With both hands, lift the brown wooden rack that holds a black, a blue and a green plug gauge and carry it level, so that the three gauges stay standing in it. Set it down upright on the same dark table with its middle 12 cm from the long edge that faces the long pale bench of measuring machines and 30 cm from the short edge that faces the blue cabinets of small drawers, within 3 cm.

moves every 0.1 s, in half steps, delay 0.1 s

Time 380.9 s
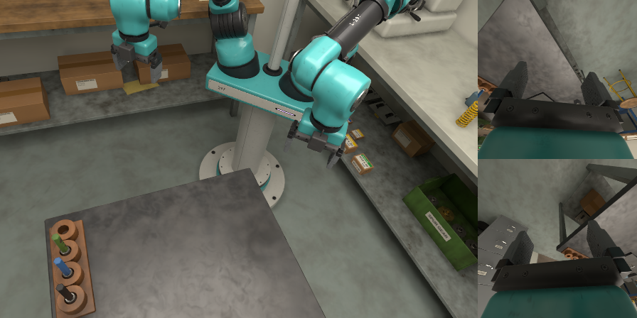C552 R456645428500600499593500464094 L564642366500600500593500464094

hold
R498502494499506498500 L496502498501496502500
R494506485497514499500 L487504495502492506500
R488512469492528498500 L472510488505484511500
R483516451488544496500 L459516482507474517500
R479524434485556493500 L447522476510464522500
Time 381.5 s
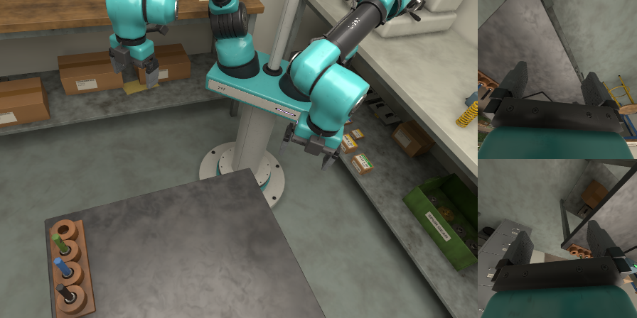C552 R454647423501600495586497450094 L560644364494600502596506474094

R476528427484562491500 L440522473511460524500
R472530420483568490500 L435526469514458524500
R470530418482570488500 L432528469517456527500
R473532419481570486500 L435530469518456526500
R472534417481570484500 L435530469520456525500
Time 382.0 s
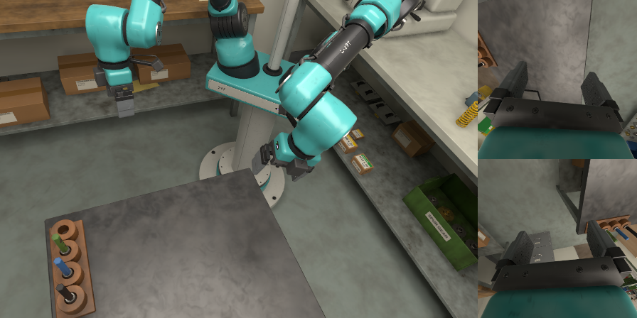C552 R447654402503598479541480411094 L543650357469595508595529514094

R470534418482568481500 L435530469521456524500
R470534418481568479500 L435528469521456524500
R472534420481568476500 L437530468523456526500
R472534420480568475500 L437530468524456525500
R473536422480566475500 L437532468526458523500
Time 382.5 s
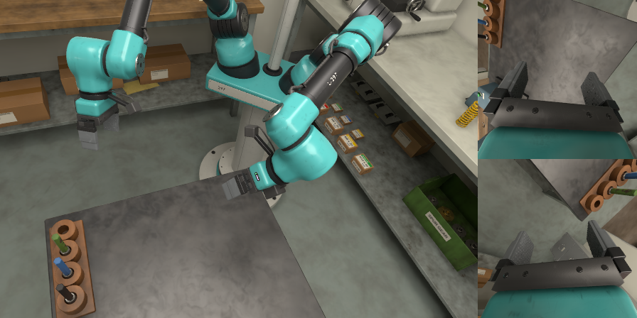C552 R439663380502592461474463411094 L525659348446583509571540557094

R474536423481564472500 L438532470527458525500
R475536425481564469500 L440532469529458524500
R473536426480564468500 L441530470530460523500
R474536428479562466500 L442532472531460524500
R477536431478562464500 L445532473533460526500
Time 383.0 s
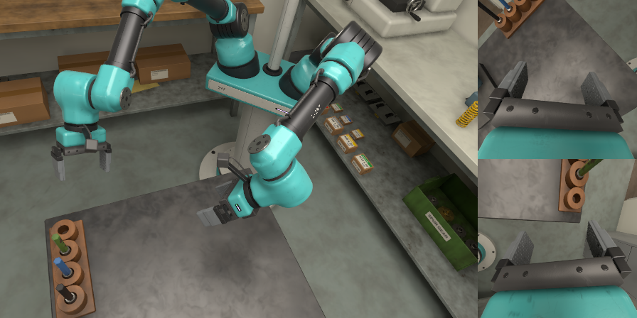C552 R431673359499584445420467450094 L508667340426568505535531588094

R477534438479556466500 L449528475531464524500
R480534443480552468500 L451528475530466523500
R484528453482546471500 L459524480527472518500
R487522460485538474500 L467520484523476516500
R490516471488528479500 L475514488516482513500
